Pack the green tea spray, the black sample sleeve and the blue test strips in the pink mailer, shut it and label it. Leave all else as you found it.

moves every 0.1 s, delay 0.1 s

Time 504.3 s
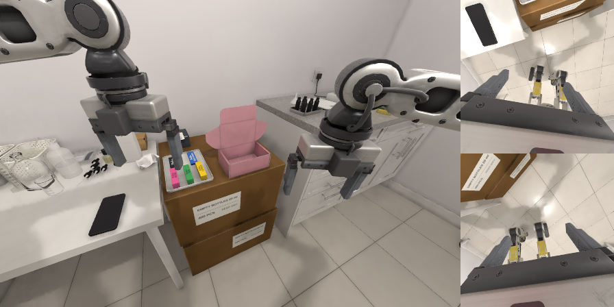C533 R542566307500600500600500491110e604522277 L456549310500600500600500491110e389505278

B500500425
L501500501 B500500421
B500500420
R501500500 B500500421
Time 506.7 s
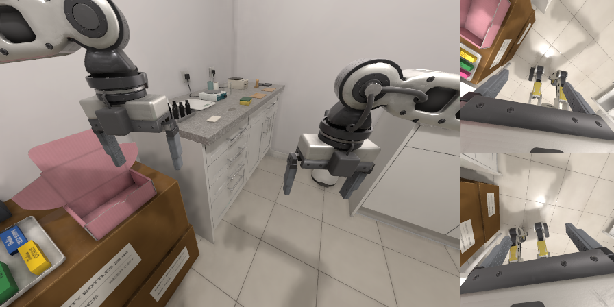C533 R541566307500600500600500491110e605522274 L455549310500600500600500491110e390505281

B571500500
B571500500
B570500500
B568500500
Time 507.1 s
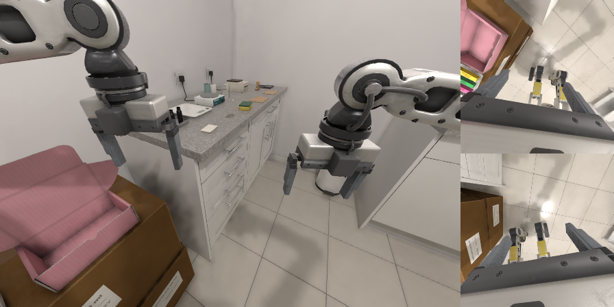C533 R541566307500600500600500491110e605522270 L455549310500600500600500491110e390505277

B565500500
B561500500
B555500500
B549500500
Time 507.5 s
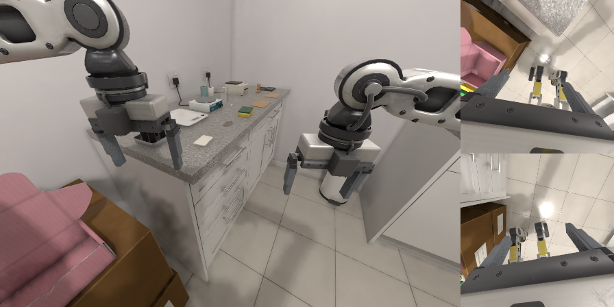C534 R541566307500600500600500491110e605522271 L455549310500600500600500491110e390505278

B542500500
B534500500
B525500500
B516500500
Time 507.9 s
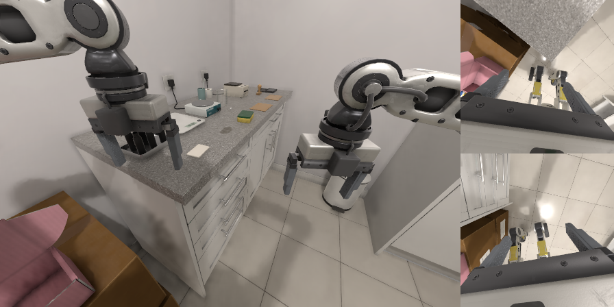C534 R541566307500600500600500491110e605522274 L455549310500600500600500491110e390505280

B508500500
B502500503
B499500510
B499500519
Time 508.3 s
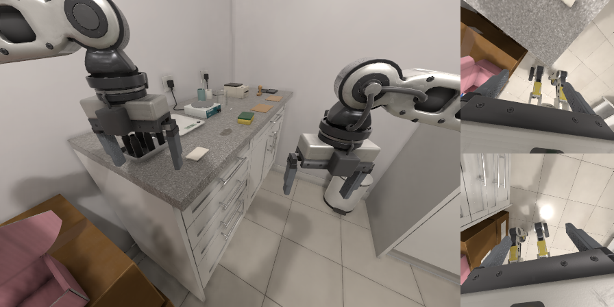C533 R541566307500600500600500491110e605522274 L455549310500600500600500491110e391505281

B500500527
L499500500 B501500535
R499500500 B501500543
B500500551
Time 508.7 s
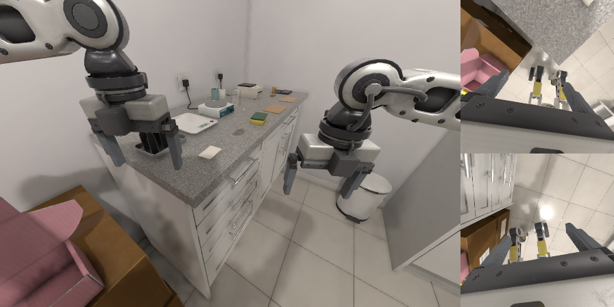C533 R541566307500600500600500491110e605522274 L455549310500600500600500491110e390505281

B500500558
B500500564
R500500501 B500500569
L499500500 B500500573
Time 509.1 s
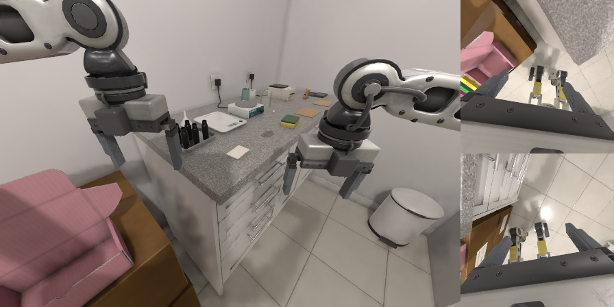C533 R541566307500600500600500491110e606522272 L455549310500600500600500491110e392505283

B500500577
B500500580
B500500583
B500500584
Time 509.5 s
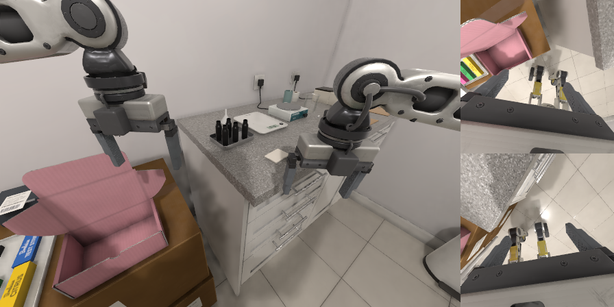C533 R541566307500600500600500491110e606522271 L455549310500600500600500491110e392506284

R499500500 B500500584
B500500583
B500500582
B500500580
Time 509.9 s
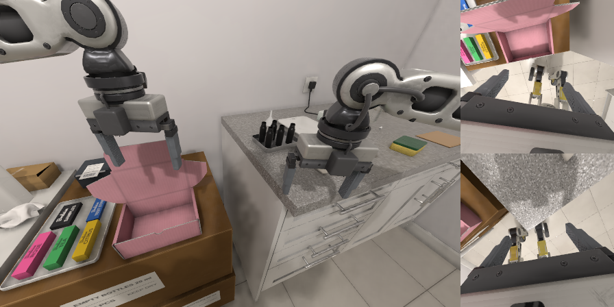C533 R541566307500600500600500491110e606522271 L455549310500600500600500491110e392506284

B500500577
B500500573
B500500568
B500500562
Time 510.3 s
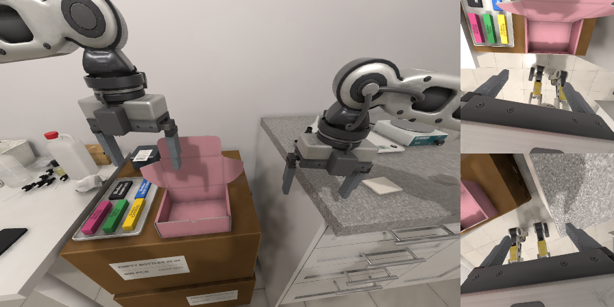C533 R541566307500600500600500491110e606522272 L455549310500600500600500491110e392506283

R501500499 B500500556
L501500500 B500500549
B500500542
B500500534
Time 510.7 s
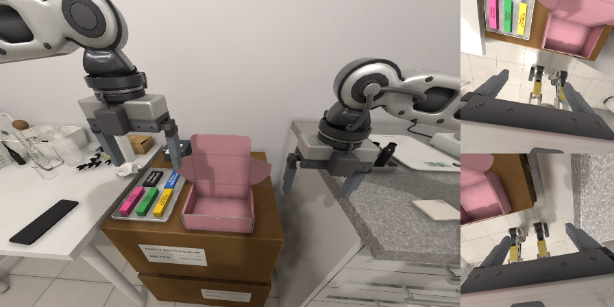C533 R541566307500600500600500491110e606522273 L455549310500600500600500491110e391506282

B500500526
B500500518
R501500500 L501500500 B500500509
hold
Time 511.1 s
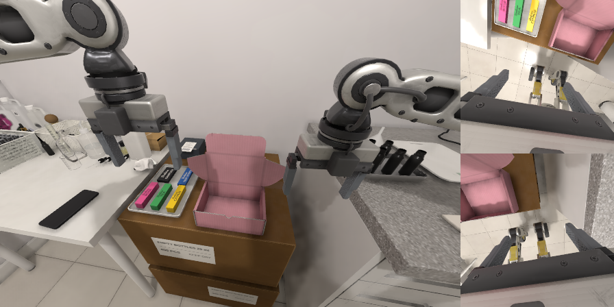C533 R541566307500600500600500491110e605522274 L455549310500600500600500491110e391505281

hold
hold
hold
R503499506504499502485 L497506504501500500460
R505498512509497504500 L494513509501500500460
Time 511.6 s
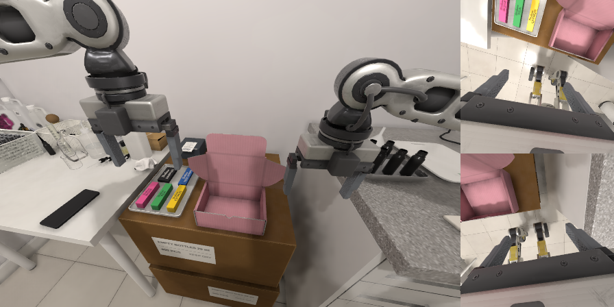C533 R541566307500600500600500491110e605522274 L455549310500600500600500491110e390505281

R508497517514496505500 L490524516502501500460
R509497520516496506500 L485533522504501499473
R509496521517495507500 L482539526504501499500
R509496522517495507500 L482541528504501500500
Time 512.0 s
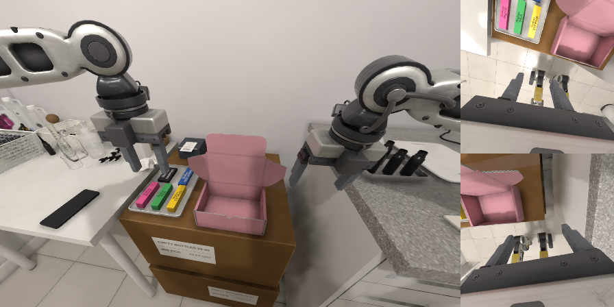C533 R544565312494599515600507496095e610524269 L452556315500600502599500490054e387511281

R510495522517495507500 L482541528505501500500e493516499
R510495521517495506500 L482541528505501499500
R509495520517496506500 L482540527505501499500
R509495521517496507500 L481541528505501500500
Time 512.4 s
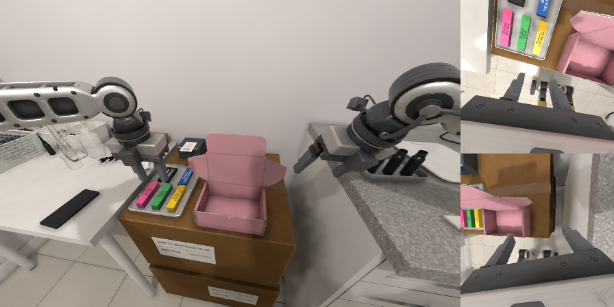C533 R548563323481590540598518508095e617529260 L444576328502600509599499488050e384519281

R508495518515496506500 L481541528505501500500
R507496513512497504500 L482540528505501500500
R503498507507498502500 L483539527504501499500e502513505
R501499503 L484536525504501499500e503510505
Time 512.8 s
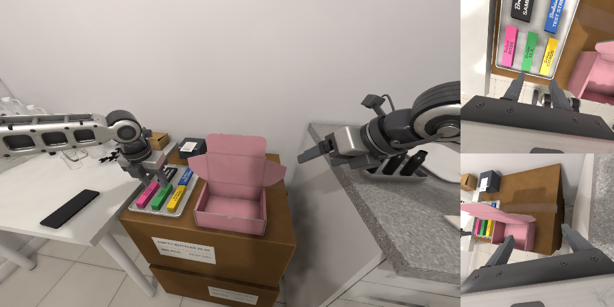C533 R552561330471577557596523517095e621532252 L436593340502599516599500487050e384526282

L488527519504501500500
L492517512
L496508506
hold
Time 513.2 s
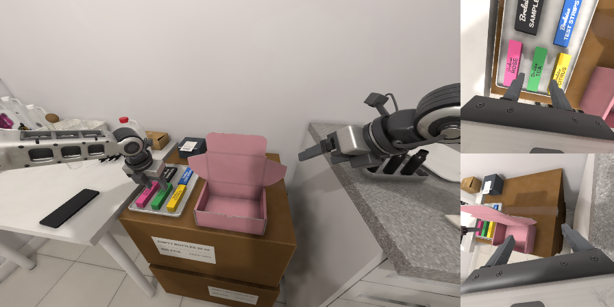C533 R552560331470575559596523519095e621533251 L430605349503598520599500486050e385530284

hold
hold
hold
L500506501
L501513502500501500494
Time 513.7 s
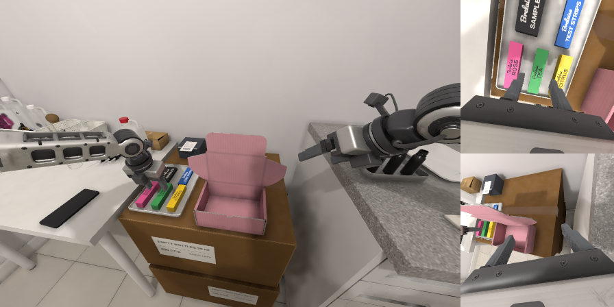C533 R552560331470576559596523519095e621533251 L430606349503598520599500486050e385530284

L501522504
L501526505
L500523504
L501515503
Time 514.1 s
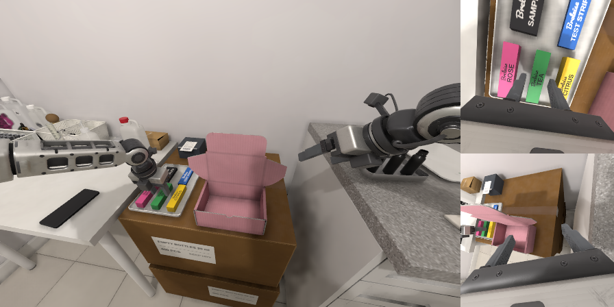C533 R552560331470576559596523519095e621533251 L430615351503598520599500485044e387533287

L501507501
hold
hold
hold
L500500501501500500481
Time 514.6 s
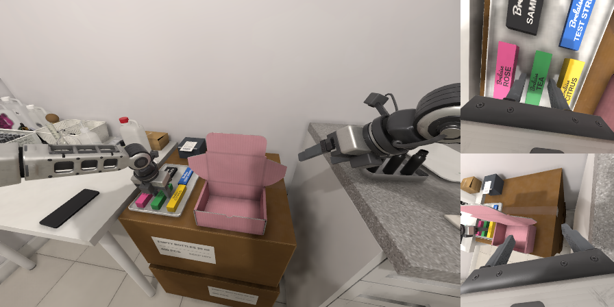C533 R552560331470576559596523519095e621533251 L431618351503598520599500485044e388535288

hold
hold
hold
L500496499
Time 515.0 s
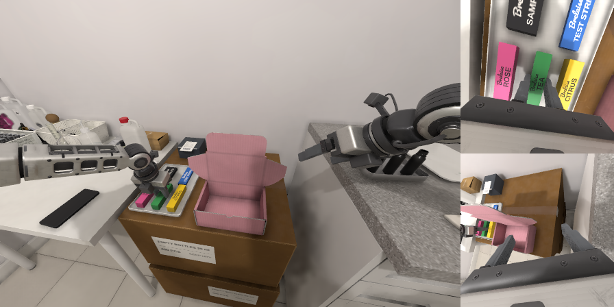C533 R552560331470576559596523519095e621533251 L431618351503598521599500485027e388535288

L500489500
L502476499
L506462497e496484495
L516459490e498480496
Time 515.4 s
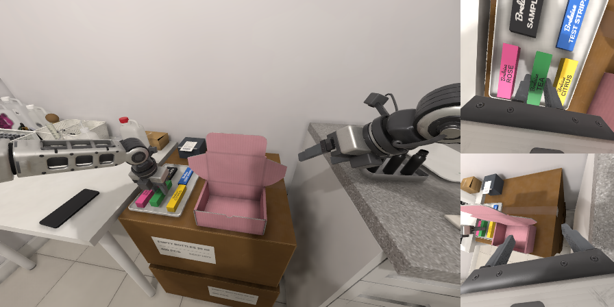C534 R552560331470576559596523519095e621533251 L431611351503598521599500485027e387534287

L530468481
L541479476499500500500
L546484477
R500500500 L549489479
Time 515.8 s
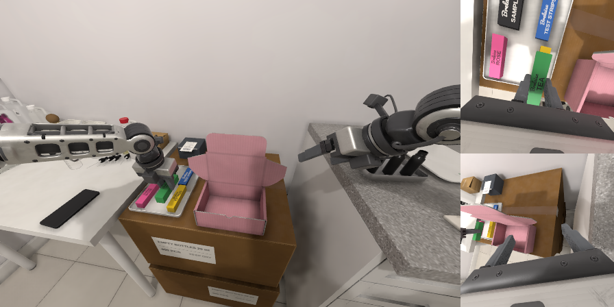C533 R552561331471576559596523519095e621533251 L445599343503598521599500485027e388527287

L551493484e528491522
L553496489e535492525
L554498493e539494525
L555500495e543498524
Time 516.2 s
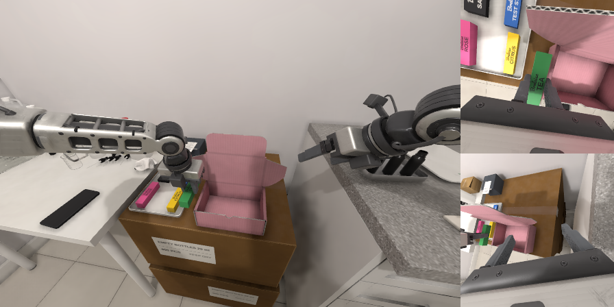C533 R552561331471576559596523519095e621533251 L464596337503598521599500485027e399524296

L555500496e544499521
L555500496e546500518
L554500497e548501515
L554500497e547501511
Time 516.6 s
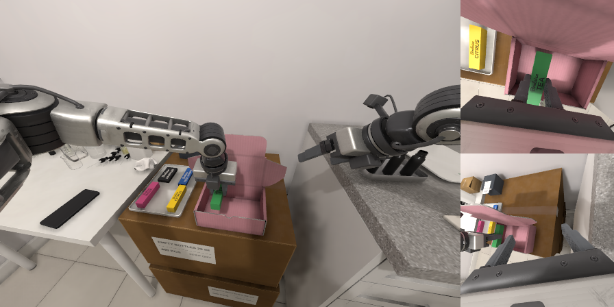C533 R552561331471576559596523519095e621533251 L490596335503598520599500485027e418523305

L552499496
L544500496
L531500498
L517500500
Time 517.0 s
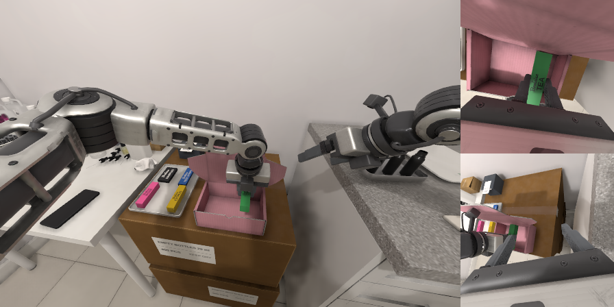C533 R552561331471576559596523519095e621533251 L510596333503598520599500485027e438525309

L507500500
hold
hold
hold
L499507500
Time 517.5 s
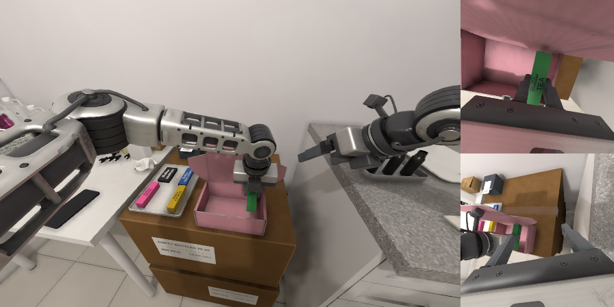C533 R552561331470576559596523519095e621533251 L513596333503598521599500485027e442526309

L499516501
L500530502
L501539503e505519501
L500540502e507520501
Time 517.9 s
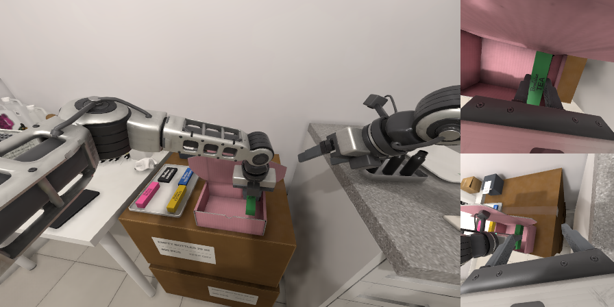C533 R552561331470576559596523519095e621533251 L513601334503598521599500485027e443529309

L500533502e505518501
L500524501e505514500
L500515500
L500506500
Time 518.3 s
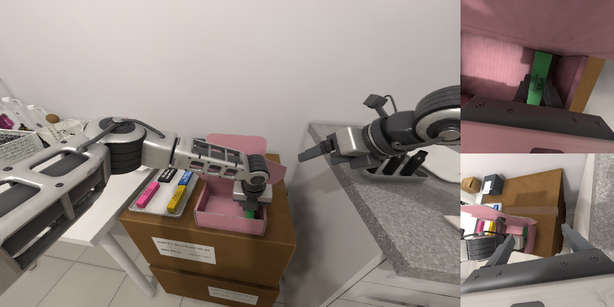C533 R552561331470575559596523519095e621533251 L513616335503598520599500485027e446537309

L500502500500500500507
hold
hold
hold
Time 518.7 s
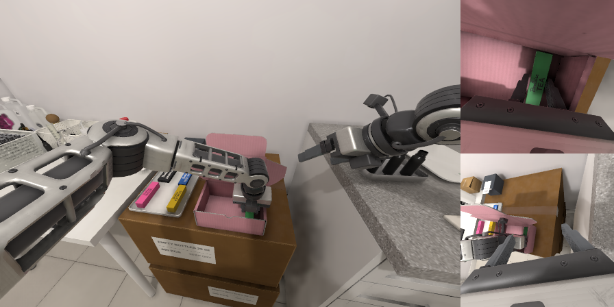C533 R552561331470576559596523519095e621533251 L513619335503598520599500485034e446538309

L500498500
L500491499
L500481498
L499466497
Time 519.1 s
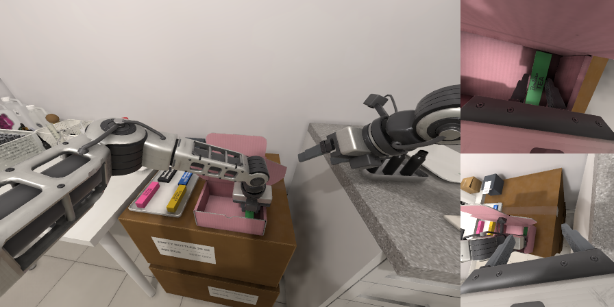C533 R552561331470576559596523519095e621533251 L513617334503598521599500484034e446537309

L497455496e489473499
L485455496501500500500e480471498
L470464499501500500540e466475496
L456480502501500499500e455484494
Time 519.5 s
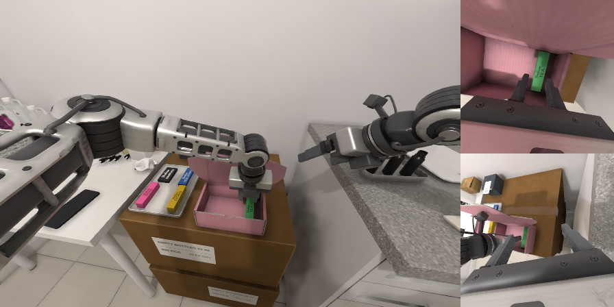C533 R552561331470575559596523519095e621533251 L509599333503598522599500485034e440527309

L448494505502500499500e449492491
L444501506502500500500
L443501506502500500500
L443500506502500500500
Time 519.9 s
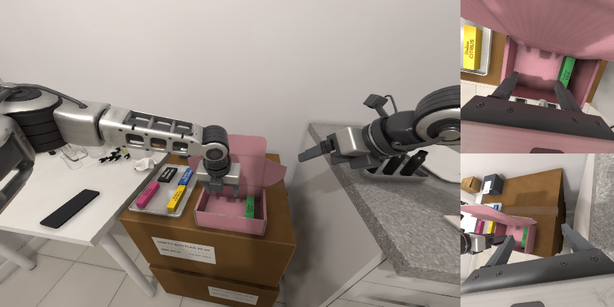C533 R552561331470576558596523519095e621533251 L487596335504597524599499484074e420523305

L443501506502500500500e454500477
L444501507502500500500e457500474
L444501508503500500500
L444502510503499500500
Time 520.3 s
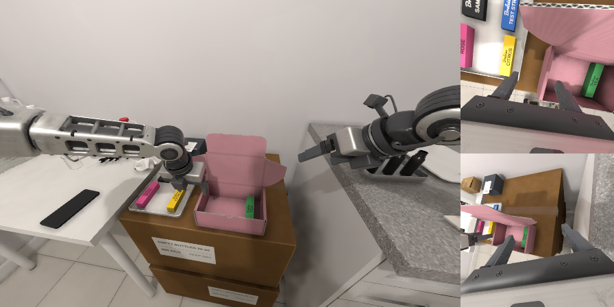C533 R552561331470575559596523519095e621533251 L462596338505596528599499484074e399523295

L445502514502499500500
L447503520502500500500
L450504525502500500500e483504481
L457506533503500500500
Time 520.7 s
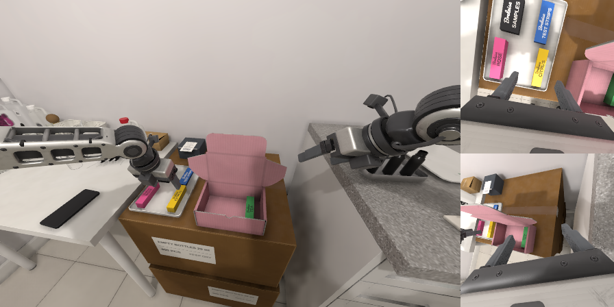C533 R552561331470575559596523519095e621533251 L439597345506595531599499485074e384527283

L466507542503500500500
L477510549502500500500
L486511553503499500500
L491512554
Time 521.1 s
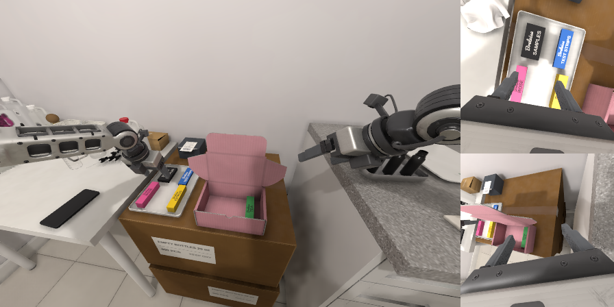C533 R552560331471576559596523519095e621533251 L426601363506594534599499485074e385529284

L493514549503500500500e530513529
L497517531e522510519
L500518513
L501512503
